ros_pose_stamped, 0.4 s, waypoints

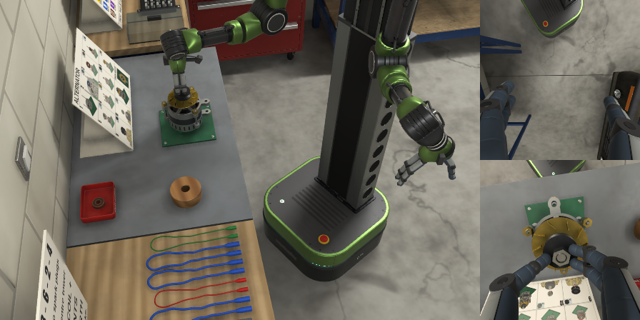R 465 -350 194, 2 4 -100, 54 84 4, 26, tips 0 -22 145, 12 21 146, -12 22 146. L 198 481 256, 0 0 -100, -81 59 0, 126, tips 0 75 145, 12 -74 147, -12 -74 147. Base. Camera 1175 893 1439, -40 -52 -76, -77 63 -3
right_pose: {position: {x: 0.4654, y: -0.3497, z: 0.1940}, orientation: {x: 0.282, y: 0.959, z: 0.020, w: 0.005}}
right_gripper: {position: 0.0264}
right_thumb: {thumb_x: 0.0000, thumb_y: -0.0221, thumb_z: 0.1446}
right_index: {index_x: 0.0115, index_y: 0.0213, index_z: 0.1461}
right_middle: {middle_x: -0.0115, middle_y: 0.0215, middle_z: 0.1459}
left_pose: {position: {x: 0.1985, y: 0.4805, z: 0.2558}, orientation: {x: -0.453, y: 0.891, z: -0.001, w: 0.000}}
left_gripper: {position: 0.1261}
left_thumb: {thumb_x: 0.0000, thumb_y: 0.0752, thumb_z: 0.1454}
left_index: {index_x: 0.0115, index_y: -0.0741, index_z: 0.1465}
left_middle: {middle_x: -0.0115, middle_y: -0.0741, middle_z: 0.1465}
base: {forward: 0.0000, left: 0.0000, turn_left: 0.000}

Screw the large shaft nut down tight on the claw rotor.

right_pose: {position: {x: 0.4664, y: -0.3488, z: 0.1945}, orientation: {x: -0.117, y: 0.993, z: 0.022, w: -0.005}}
right_gripper: {position: 0.0285}
right_thumb: {thumb_x: 0.0000, thumb_y: -0.0236, thumb_z: 0.1456}
right_index: {index_x: 0.0115, index_y: 0.0223, index_z: 0.1471}
right_middle: {middle_x: -0.0115, middle_y: 0.0224, middle_z: 0.1469}
base: {forward: 0.0001, left: 0.0000, turn_left: 0.000}
